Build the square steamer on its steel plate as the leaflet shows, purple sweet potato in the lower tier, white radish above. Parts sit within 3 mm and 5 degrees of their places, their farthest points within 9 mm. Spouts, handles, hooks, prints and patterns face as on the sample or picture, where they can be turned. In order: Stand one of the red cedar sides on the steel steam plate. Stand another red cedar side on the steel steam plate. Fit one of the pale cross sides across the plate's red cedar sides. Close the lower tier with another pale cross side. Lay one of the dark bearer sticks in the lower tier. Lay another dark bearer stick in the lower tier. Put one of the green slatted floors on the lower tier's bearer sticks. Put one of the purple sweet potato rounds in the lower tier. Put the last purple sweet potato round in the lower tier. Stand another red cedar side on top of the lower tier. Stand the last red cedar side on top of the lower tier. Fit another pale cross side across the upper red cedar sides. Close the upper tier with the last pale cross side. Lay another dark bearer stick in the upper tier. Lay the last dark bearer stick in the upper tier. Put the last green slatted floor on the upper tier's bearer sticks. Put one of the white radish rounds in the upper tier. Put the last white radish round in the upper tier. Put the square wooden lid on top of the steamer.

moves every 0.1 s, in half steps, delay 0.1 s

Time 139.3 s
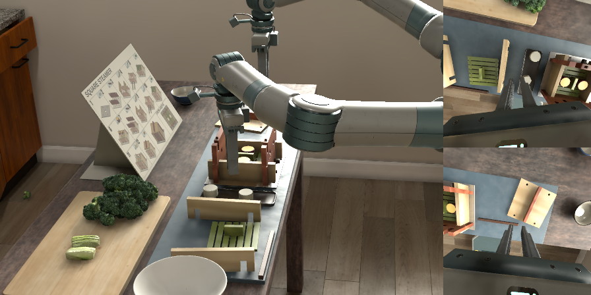C525 R522698777500600500520500598022e597629816 L494707654500600500495500600018e537643579

L468524440500544500500
L479530457499532502500
L488536475499518502500e500516493
L498526492
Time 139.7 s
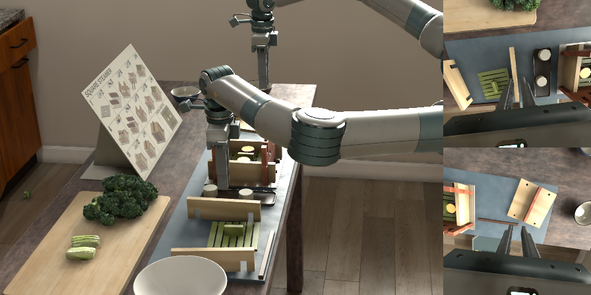C525 R521698777500600500520500598022e597629816 L489712645500600500519500598018e538647575

hold
L503502499
hold
hold
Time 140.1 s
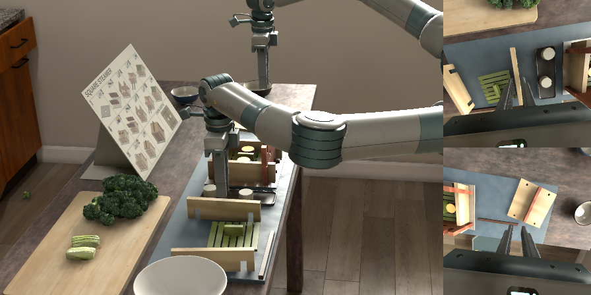C525 R521698777500600500520500598022e597629816 L488715644500600500520500598018e538647574

hold
hold
L502498501
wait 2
L503508499
L503518499
L503532499
L503538499
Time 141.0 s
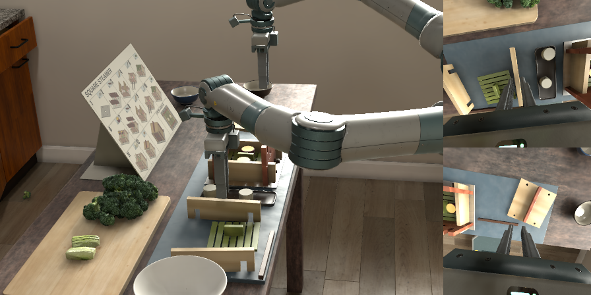C525 R521698777500600500520500598022e597629816 L488717644500600500520500598018e538649575

L503544499
L503546499
L503546499
L503542499
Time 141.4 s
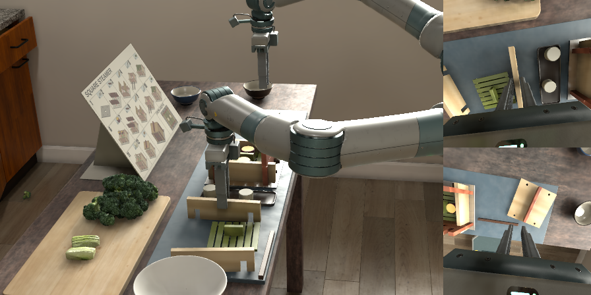C525 R521698777500600500520500598022e597629816 L488725644500600500520500598018e537653574

L503536499
L502524501
L502514501
hold
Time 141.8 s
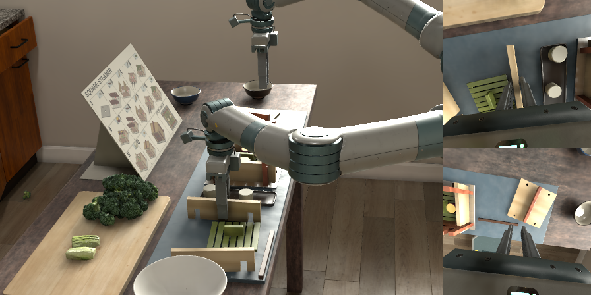C525 R521698777500600500520500598022e597629816 L488731644500600500520500598018e537656574

hold
L501498498500500500482
hold
hold
